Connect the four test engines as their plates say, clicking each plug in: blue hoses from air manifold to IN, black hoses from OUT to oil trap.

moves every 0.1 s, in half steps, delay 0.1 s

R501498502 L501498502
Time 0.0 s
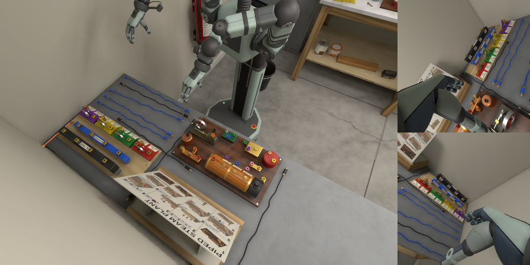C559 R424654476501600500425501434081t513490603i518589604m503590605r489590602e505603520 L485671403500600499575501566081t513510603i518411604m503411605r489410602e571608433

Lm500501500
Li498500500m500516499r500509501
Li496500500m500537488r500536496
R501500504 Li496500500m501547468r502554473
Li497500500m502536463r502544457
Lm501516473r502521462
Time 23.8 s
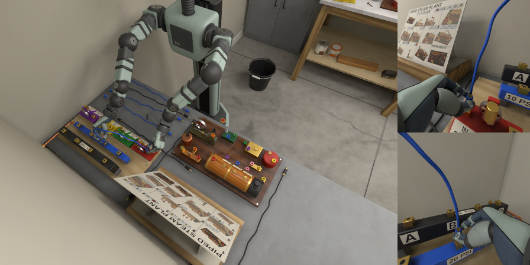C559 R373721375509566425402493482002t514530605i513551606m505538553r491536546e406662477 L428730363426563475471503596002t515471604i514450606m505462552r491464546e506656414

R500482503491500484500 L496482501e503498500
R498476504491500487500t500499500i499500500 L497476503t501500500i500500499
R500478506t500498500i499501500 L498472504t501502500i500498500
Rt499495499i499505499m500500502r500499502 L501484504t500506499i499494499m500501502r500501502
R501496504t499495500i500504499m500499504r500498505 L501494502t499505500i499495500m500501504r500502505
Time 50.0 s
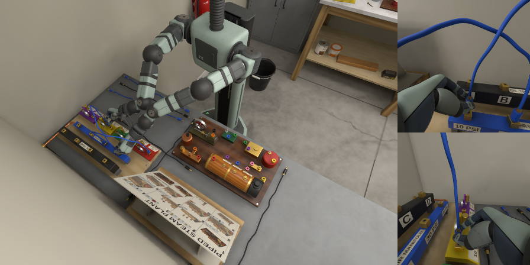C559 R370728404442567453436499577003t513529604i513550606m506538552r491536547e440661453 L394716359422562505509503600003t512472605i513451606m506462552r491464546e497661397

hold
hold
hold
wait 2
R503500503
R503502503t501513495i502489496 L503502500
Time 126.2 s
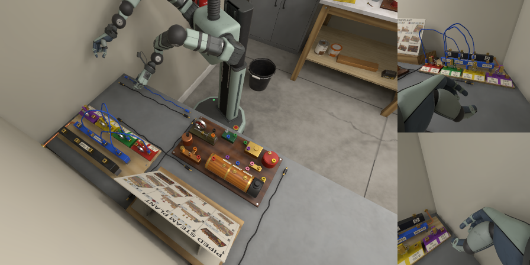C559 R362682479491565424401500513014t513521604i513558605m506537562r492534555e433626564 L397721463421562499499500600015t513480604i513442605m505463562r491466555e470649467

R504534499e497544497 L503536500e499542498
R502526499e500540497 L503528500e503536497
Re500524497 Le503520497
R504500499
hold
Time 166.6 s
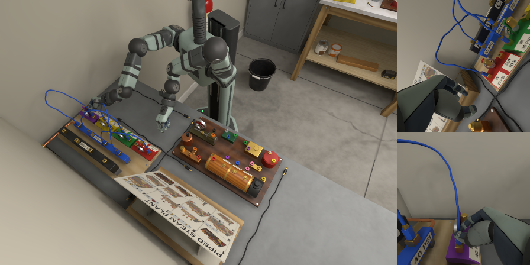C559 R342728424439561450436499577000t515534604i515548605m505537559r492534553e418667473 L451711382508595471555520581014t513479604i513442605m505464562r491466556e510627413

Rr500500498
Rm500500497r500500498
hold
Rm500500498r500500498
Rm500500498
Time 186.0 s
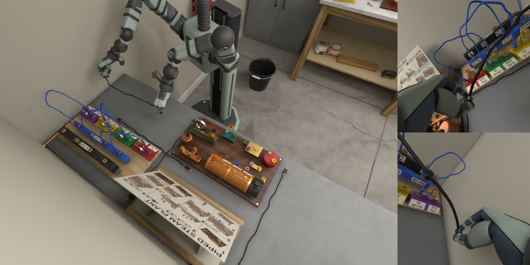C559 R356712474478595476407472476002t513530605i513551606m505538552r492536547e420633541 L440707407479598499535508593003t513472604i513450605m506462552r491464547e518630434

R500464469470520489500 L456436482512494529500e514512480
R501466467470518489500 L457434484512494529500
R503466466470520489500 L453428485510494531500
R503466466470520489500 L454426487509494529500
R504466465471518491500 L456428488511496528500
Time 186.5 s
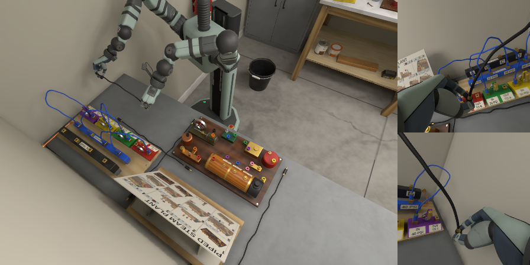C559 R356703464481586453402479501002t513530605i513551606m505538552r492536547e420633541 L427688403453588508528506596003t513472604i513450605m506462552r491464547e523632430

R504470470474518491500 L460436487509496526500t502490497
R503474473478516493500 L467446489508496522500
R503480482484510493500 L475458492506496516500
R502486490489506496500 L485472497505498512500t501490497
L493486501
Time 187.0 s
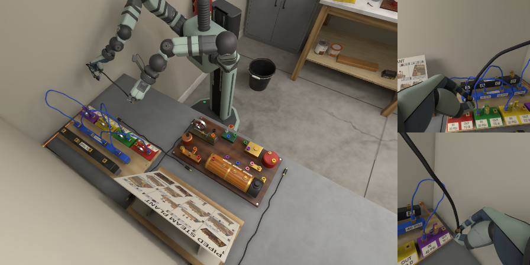C559 R356696457480577439402488517002t513530605i513551606m505538552r492536547e420634538 L417674399437577513524503597003t513472604i513450605m506462552r491464547e521633429

L500496503500500503500i502510497
R501498502500500500500
hold
L501498502
hold
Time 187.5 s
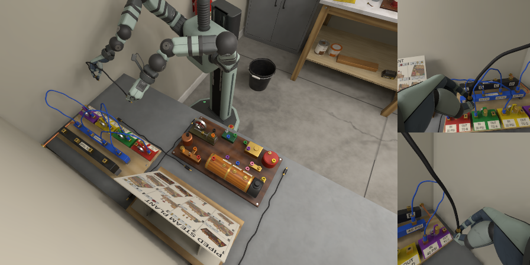C559 R356696456480576439402489518002t513530605i513551606m505538552r492536547e420634537 L417673399436575513524503597003t513471604i514450605m506462552r491464547e521633429

hold
R501500504
hold
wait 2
B504498500
B513493500
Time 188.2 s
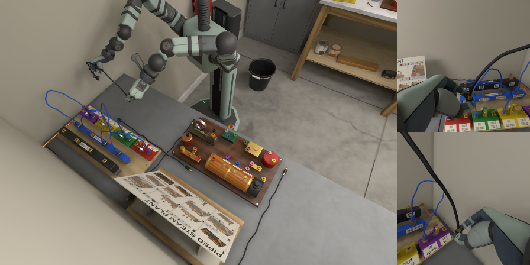C559 R356696457480576439402489518002t513530605i513551606m505538552r492536547e420634537 L416673399436575513524503597003t513471604i514450605m506462552r491464547e521633429

B525488500
B531485500
B528486500
B517491500
hold
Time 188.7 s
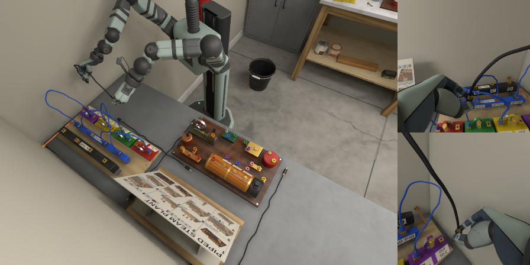C559 R340697453480577439402490518002t513530605i513551606m505538552r492536547e407635534 L400674396436576514524503597003t513471604i514450605m506462552r491464547e508633426

hold
hold
hold
hold
hold
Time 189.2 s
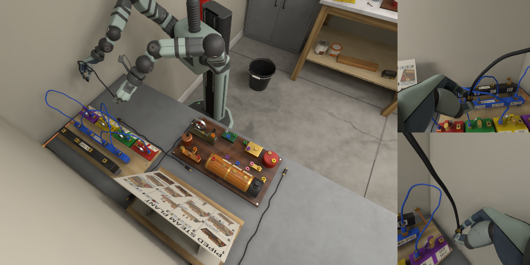C559 R343695454480576439402489518002t513530605i513551606m505538552r492536547e406634535 L403672397435575513524504597003t513471604i514450605m506462552r491464547e507633426

hold
hold
hold
hold
hold
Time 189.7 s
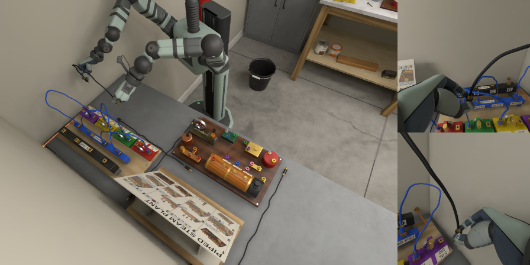C559 R342695454480576439402489518002t513530605i513551606m505538552r492536547e406634535 L403672397435575513524504597003t513471604i514450605m506462552r491464547e507633426

hold
R506500492497502500500 L493490501501500502500
R516502479496502498500 L486480502501500504500
R523508459493504498500t501514495i502487496 L469474498502498506500
R528512444490506498500 L449472493504496507500
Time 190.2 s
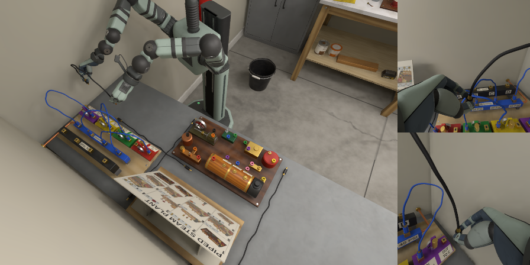C559 R344696450480575437402490520002t513530605i513551606m505538552r492536547e406635532 L400670396434574514524503597003t513471604i514450605m506462552r491464547e506633426

R532514433489508496500 L427474489503496510500
R534514432488508495500 L412480486505498512500
R535514433489508496500 L402488487505498512500t503489496i501511496
R533514437490508498500 L399496487503498510500t503486495i502513495
R527522440490506498500 L407498487502498509500t503484494i502516493
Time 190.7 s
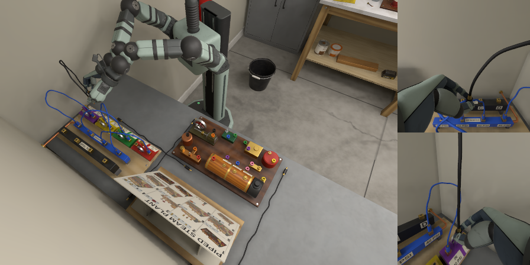C559 R352700432477569432404496527002t512530604i513551606m505538552r492536547e410641517 L377665393428567515521501598003t513471604i513450605m506462552r491464547e487637430

R517530446490504498500 L424496488502498509500t502482493i503518492
R505544454493504498500 L447496490502498509500t502484494i503516494
R496554461496504498500 L467498492501498507500t501486495i502513495
R492554472497502500500t502514495i503484494 L485500495t501491497i501509497
R493548482497500500500t501513496i502486495 L497502497500498503500
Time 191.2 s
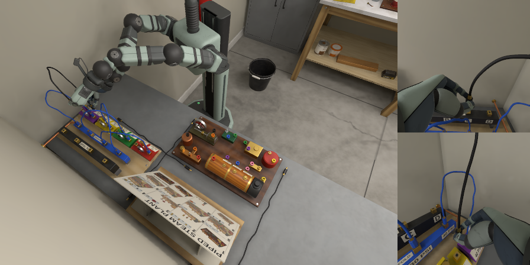C559 R353712418476566429405500532002t512530604i513551606m505538552r492536547e412653503 L360665390424563516520500598003t513471604i513450605m506462552r491464547e466648436

R495532491497500500500 L504504502
R499516498 L505506503t501490497
R500506503
hold
hold
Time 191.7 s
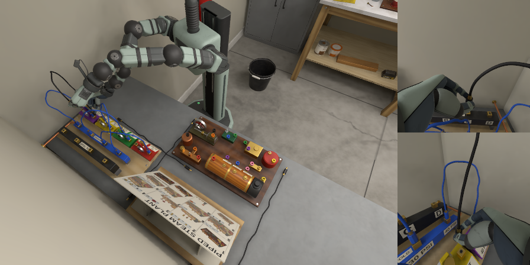C559 R352718416476565428405500532002t512530605i513551606m505538552r492536547e411659499 L360666389423562515519500598003t513472604i513450605m506462552r491464547e466649435

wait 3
L502500506
R501498502
hold
L504498505
hold
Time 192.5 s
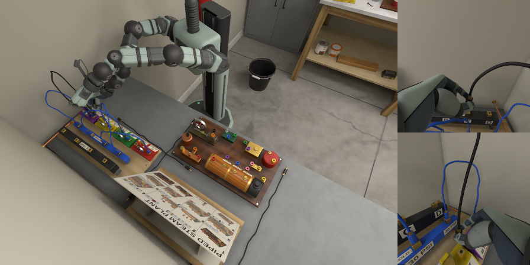C559 R352718416476565428405500532002t512530605i513551606m505538552r492536547e411660499 L360666390423562515519500598003t513472604i513450605m506462552r491464547e466649435

R503502503
R501524504504500499500
R500544506506500498500
R500540506504500499500
R501524504504500499500
R503512503
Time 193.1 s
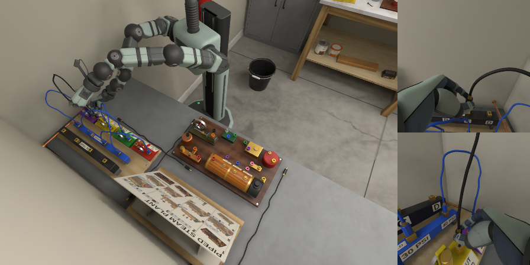C559 R352726416477567430405500532002t512530605i513551606m505538552r492536547e410663498 L360666389423562515519500598003t513472604i513450605m506462552r491464547e466649435

hold
hold
hold
hold
R500500503t502514495
R500502503
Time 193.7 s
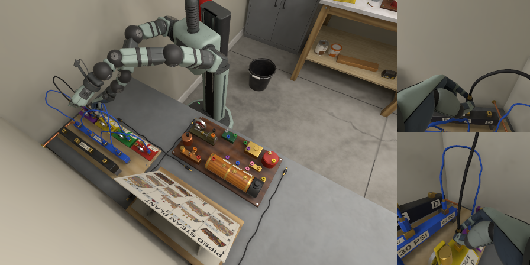C559 R352727416477568431405500532002t512530605i513551606m505538552r492536547e410664497 L360666390423562515519500598003t513472604i513450605m506462552r491464547e466649435

R501508502 Lt500490497
R501512502
R503508503
R503504503
Rt502515494i503484494
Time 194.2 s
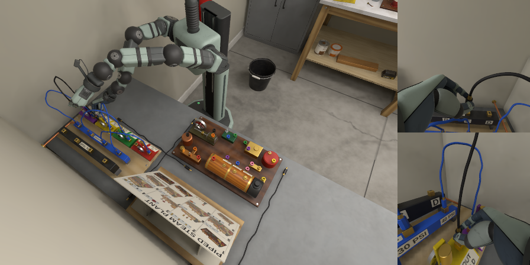C559 R352729416477568431405500532002t513530605i513551606m505538552r492536547e410666497 L360666390423562515519500598003t512472604i513450605m506462552r491464547e466649435

Rt502518493i503481493
Rt502520492i504479492
Rt503524489i505476489
R503508503t503526488i506473487
R504516502i505474487
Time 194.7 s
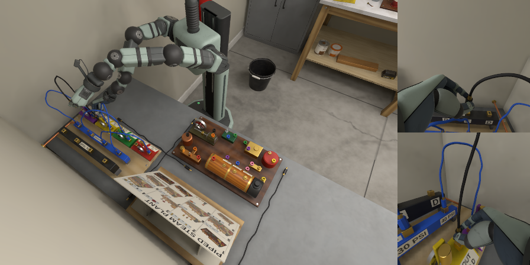C559 R352729416477568431405500532001t513531604i513551606m505538552r492536547e410666497 L360666390423562515519500598003t512472604i513450605m506462552r491464547e466649435

R504520502
R504520502
R504512502
R504500502
hold
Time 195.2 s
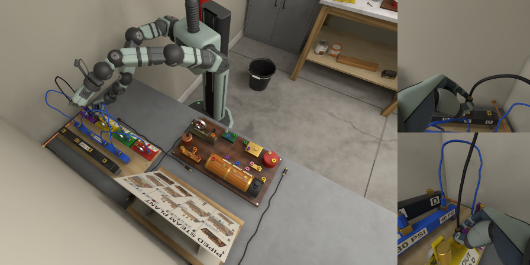C559 R352731416476568430405500532001t515530605i514550606m505538552r492536547e410667496 L360666390423562515519500598003t512472604i513450605m506462552r491464547e466649435

R504500502
hold
hold
hold
hold
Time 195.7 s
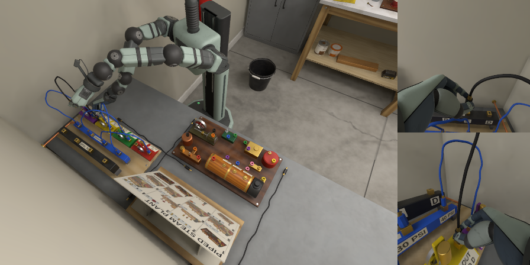C559 R352731416477568431405500532001t514530605i514550606m505538552r492536547e410666497 L360666390423562515519500598003t512472604i513450605m506462552r491464547e466649435

hold
R501500502t501521491i503479491
R501498502498500501500t500508497i501492497
R503490503491500502500t500499500i500501500
R503482503484500506500
R501478504t501499500
R501482504494500502500i500500499
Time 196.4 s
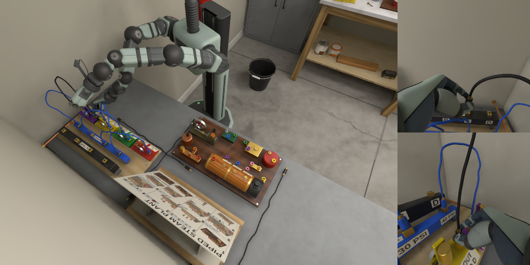C559 R352729416475564427405500532004t513529605i514553606m505538552r492536547e409665498 L360666389423562515519500598003t512472604i513450605m506462552r491464547e466649435

Rt500497500i499502500m500500502r500499502
Rt499494500i499505500m500500503r500499504 Lt503490497
Ri499503500m500499504r500499505
Rm500499506r500499505
Rm500499504r500499504
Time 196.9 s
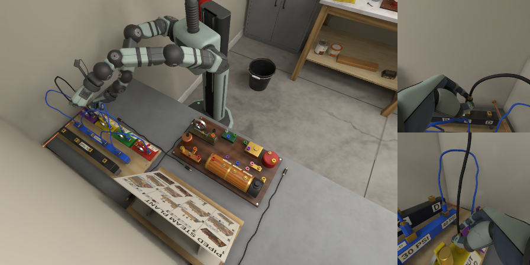C559 R352727416475562425405500532010t513524605i513556606m505538555r492535550e409664498 L360666389423562515519500598003t513472604i513450605m506462552r491464547e466649435

R503498503m500501503r500499503
Rm500500502r500500502
Rt500502500i500498500m500500503
R503498503t500505500i500495500
Rt500505500i500495500
Rt500505500i501494500
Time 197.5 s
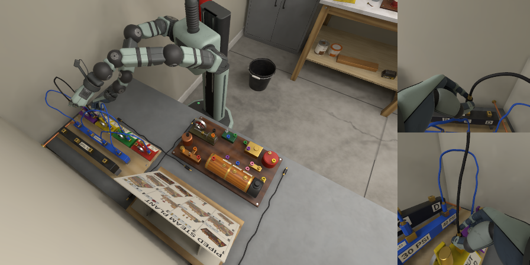C559 R352727416475562425405500532008t513525605i513554606m505537562r492534555e409664498 L360666390423562515519500598003t513472604i513450605m506462552r491464547e466649435

Rt500505500i501494500
Rt500505500i501494500
R503500503t500505500i501494500
R503502503t500502500i500498500
R501504504t500508497i501490496
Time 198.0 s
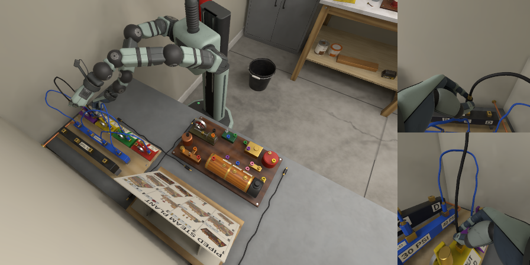C559 R352727416474562425405500532000t513531605i514547606m505537562r492534555e409664498 L360666390423562515519500598003t513472604i513450605m506462552r491464547e466649435

R501510504t501516494i503482493m500500497r500500498
R501516504t502521491i504478490
R503522503r500500497 Lt501490497
R503526503m500500497
R503526503r500500498
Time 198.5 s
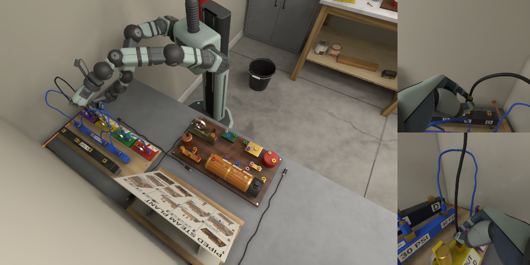C559 R352728417474561425405499532000t514532605i514546606m505537559r492534553e409665498 L361666390423562515519500598003t513472604i513450605m506462552r491464547e466649435

Rm500500497r500500498
hold
Rm500500498r500500498
hold
Rm500500498r500500498
hold
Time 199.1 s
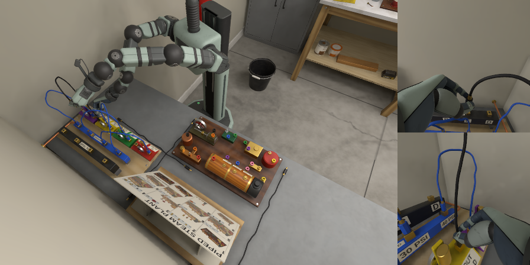C559 R352728417474560424405499532000t514532605i514546606m505537555r492534549e408665498 L361666390423562515519500598003t513472604i513450605m506462552r491464547e466649435

R501530502
R502540499m500501499r500501499
R503546500
R503546500
hold
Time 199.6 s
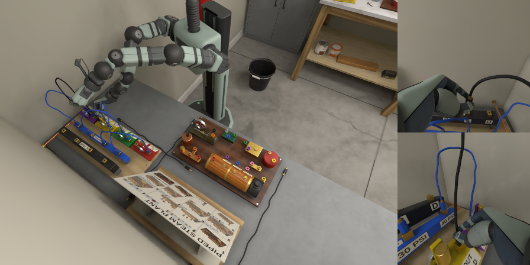C559 R352730417473559424405499533000t515532605i515546606m505538553r492535548e408667498 L361666390423562515519500598003t513472604i513450605m506462552r491464547e466649435

R507540499r500501499
R507532499
R506520500
R504510499
R504502502
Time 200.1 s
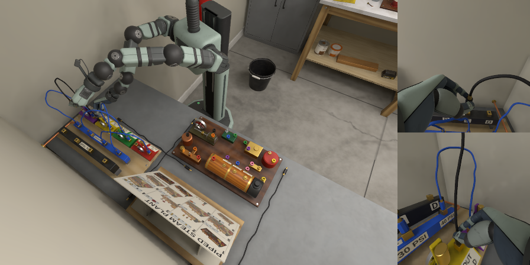C559 R352730417473560424405499532000t515532605i515546606m505538553r492536547e408666498 L360666390423562515519500598003t513472604i513450605m506462552r491464547e465650435

R504500502
hold
hold
hold
hold
hold
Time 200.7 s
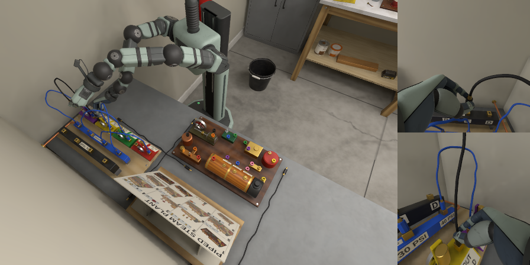C559 R352729417474561425405500532000t514532605i514546606m505538553r492536547e408665498 L360666390423562515519500598003t513472604i513450605m506462552r491464547e466649435

Rt500515494i503484493m500499501r500500501
Rt499503498i500496498m500499504r500499504
Rt499493500i500507499m500498505r500498507
Rt498491500i499509499m500499507r500500506
Rt498490500i499510499r500499505
Rt499495500i499508500m500501504
Ri500502500m500500502
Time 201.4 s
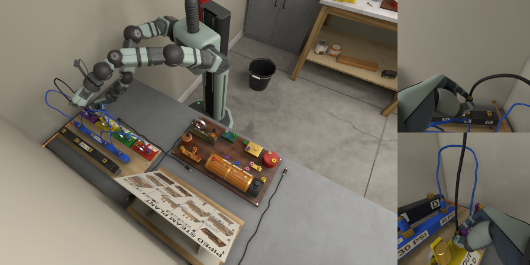C559 R352730417475562426405500532008t512524604i513554605m506536561r492535554e408665498 L360666390423562515519500598003t513472604i513450605m506462552r491464547e466649435

Rm500500501
R501494502t500501500
R501492502
R500488500
R502486499
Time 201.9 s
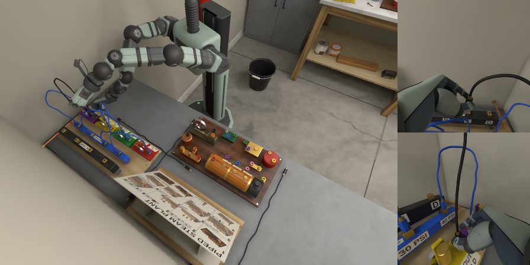C559 R352729417475562425405500532011t512523604i513556605m506536562r492534555e408665498 L360666390423562515519500598003t513472604i513450605m506462552r491464547e466649435

R503490500
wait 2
Rt501498500i500501500
hold
Rt500498500
R501496504
R502494506
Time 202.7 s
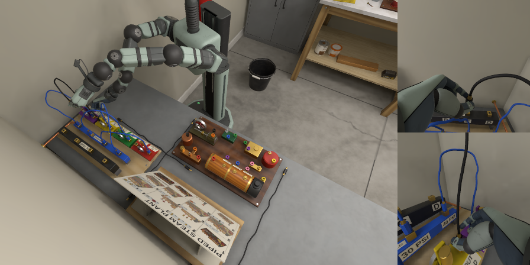C559 R352727416475562425405500532013t513521604i513557605m506536562r492534555e409664498 L360666390423562515519500598003t513472604i513450605m506462552r491464547e466649435

R508488512
R513480518
R522470523
R531462526 L504498502
R542454522 L508498501
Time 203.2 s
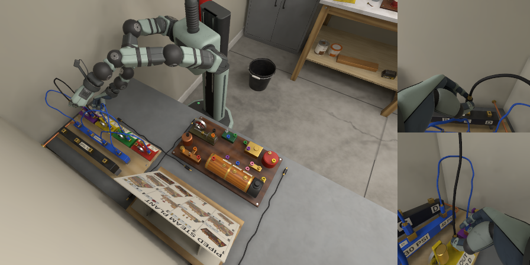C559 R356723420475562425405500532013t513521604i513557605m506536562r492534555e409659501 L360666390423562515519500598003t513472604i513450605m506462552r491464547e466649435

R555448518 L510500499
R567444511 L513498497
R576440506 L513498494
R574444503 L513500497
R565452502 L511500498
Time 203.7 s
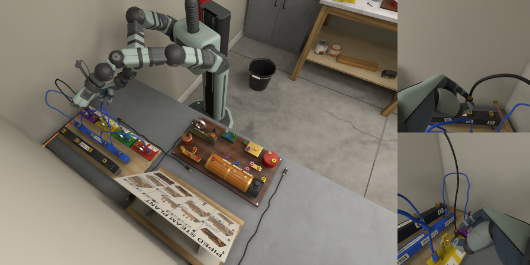C559 R372708423475562425405500532013t513521604i513557605m506536562r492534555e417646505 L362666388423562515519500598003t513472604i513450605m506462552r491464547e468648434

R548464504 L509500498
R531476502
R515488503
hold
L503498503
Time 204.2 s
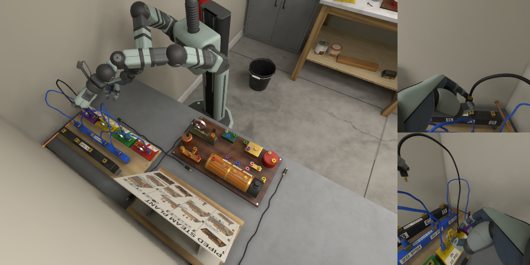C559 R382701423475562426405500532013t513521604i513557605m506536562r492534555e424641506 L363666387423562515519500598003t513472604i513450605m506462552r491464547e470647433

hold
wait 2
B501500497
B506499486
B513498469
B520496452
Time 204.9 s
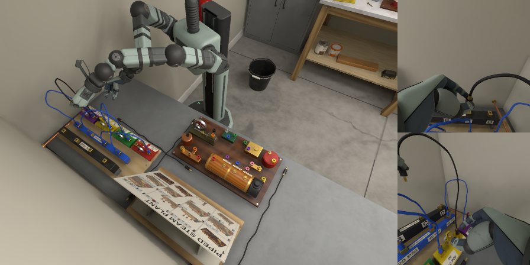C559 R378701425472562426406499535013t513521604i513557605m506536562r492534555e422641507 L360665390423561517522500598003t513472604i513450605m506462552r491464547e468647433

B524495441
B526494436
Lt500490497 B525495439
R508494503 B521496449
B515497462
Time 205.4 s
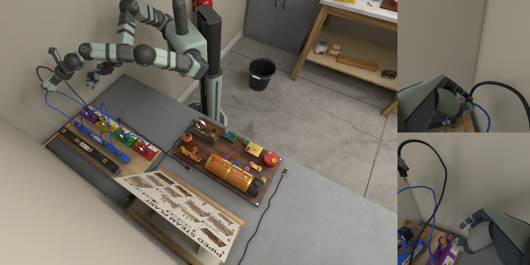C559 R346702448457562434416500554013t513521604i513557605m506536562r492534555e409641518 L320667418429562534543500590003t512472604i513450605m506462552r491464547e437647436

B508498480
hold
hold
hold
Lt504490497
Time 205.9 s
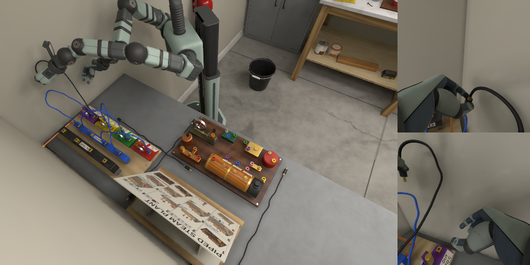C559 R341701454454562436419500558013t513521604i513557605m506536562r492534555e405641522 L313666426431562537547500588003t511471604i513450605m506462552r491464547e428647438

hold
hold
hold
hold
hold
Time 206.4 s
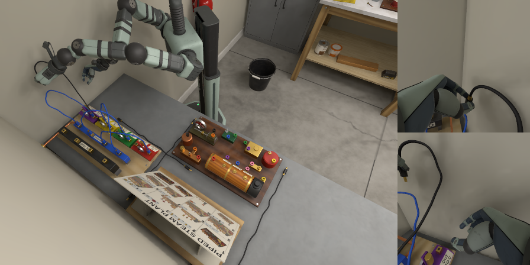C559 R340701454454562436419500558013t513521604i513557605m506536562r492534555e405641522 L313666426431562537547500588003t512472604i513450605m506462552r491464547e428647438

hold
hold
R505500509503498500500
R511500516507496499500
R521502527514494498500 L504496505500498500500
R530504538521490497500 L504496505500496500500
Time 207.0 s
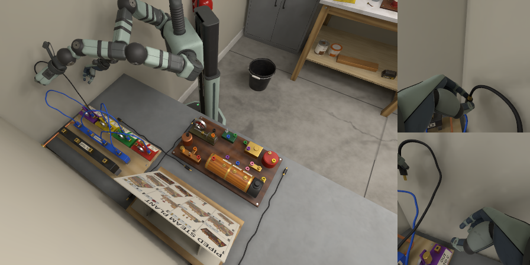C559 R341701456455563437418498557013t513521604i513557605m506536562r492534555e405640523 L313666425431562537547500588003t512472604i513450605m506462552r491464547e428647438

R535504544529488497500 L504496505500494500500
R536504548531486497500 L503496503501492502500
R535506547533484495500 L504494502500490503500
R535506544533484495500 L504494499498488501500
R534506542533486495500 L506496492500486500500
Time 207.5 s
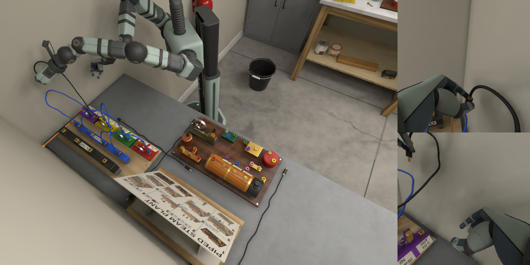C559 R350704467464579451412488545013t513521604i513557605m506536562r492534555e409633530 L313665425428561533542500591003t512472604i513450605m506462552r491464547e427647440

R534506542533486495500 L510498481501486502500
R535506544533486495500 L514498467501488502500
R536506543534484497500 L516498454501488502500
R538506544534484497500 L520498446500488500500
R538508544533486495500 L521498442500490500500
